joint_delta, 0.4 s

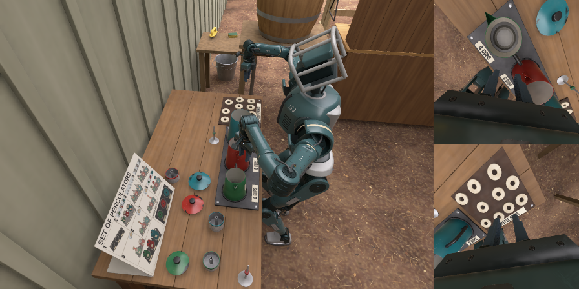R joints 126 91 -108 116 -82 107 -131, 329 -430 221, -1 0 -100, -39 -92 1, 26. L joints 121 62 -106 134 -72 88 -67, 315 216 209, 1 -1 -100, 68 -73 1, 32. Torso joints 371. Base. Camera 347 1012 1103, 8 -69 -72, -99 -12 0

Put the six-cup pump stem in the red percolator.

R500500500500499500500500 L498710496491443599363500 B500500500
